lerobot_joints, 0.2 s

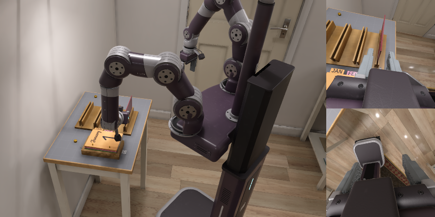R joints 6 5 25 120 0 30 -6, 350 -220 217, 0 0 -100, 0 -100 0, 94. L joints 36 32 42 104 -94 -60 2, 403 197 146, 47 -73 -50, -84 -54 0, 33. Torso joints 758. Base. Camera -404 932 1018, 49 -63 -61, -76 -65 5
{"right_j1.pos": 6.3, "right_j2.pos": 5.3, "right_j3.pos": 25.2, "right_j4.pos": 119.5, "right_j5.pos": 0.1, "right_j6.pos": 29.9, "right_j7.pos": -6.4, "right_grip.pos": 100, "left_j1.pos": 35.7, "left_j2.pos": 31.8, "left_j3.pos": 42.1, "left_j4.pos": 103.6, "left_j5.pos": -94.5, "left_j6.pos": -60.3, "left_j7.pos": 2.5, "left_grip.pos": 35, "t1.pos": 758.2, "forward.pos": 0.0, "left.pos": 0.0, "turn_left.pos": 0.0}

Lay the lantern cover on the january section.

{"right_j1.pos": 6.3, "right_j2.pos": 5.4, "right_j3.pos": 25.2, "right_j4.pos": 119.4, "right_j5.pos": 0.1, "right_j6.pos": 30.0, "right_j7.pos": -6.5, "right_grip.pos": 100, "left_j1.pos": 31.9, "left_j2.pos": 33.4, "left_j3.pos": 43.2, "left_j4.pos": 102.1, "left_j5.pos": -90.1, "left_j6.pos": -60.1, "left_j7.pos": 1.3, "left_grip.pos": 30, "t1.pos": 758.2, "forward.pos": 0.0, "left.pos": -0.1, "turn_left.pos": 0.0}
